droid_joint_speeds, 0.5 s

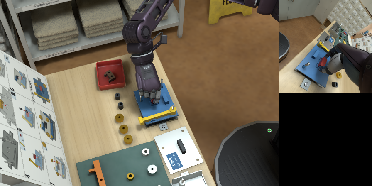R joints 97 47 -101 89 125 -61 -56, 507 -128 898, 0 0 -100, 4 100 0, 16, tips 12 20 104, 13 59 105, 5 37 53, -9 35 47, -18 35 43. Torso joints 568. Base. Camera 766 552 1923, -18 -56 -81, -94 34 -3

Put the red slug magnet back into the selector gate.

[-0.01, 0.01, -0.02, 0.01, 0.00, 0.03, -0.02, 0.97, 0.000, -0.023, 0.005, -0.004, 0.020, 0.005, 0.000, 0.000, 0.000, 0.000, 0.000, 0.000, 0.000, 0.000, 0.000, 0.000, 0.000, 0.000, 0.000]
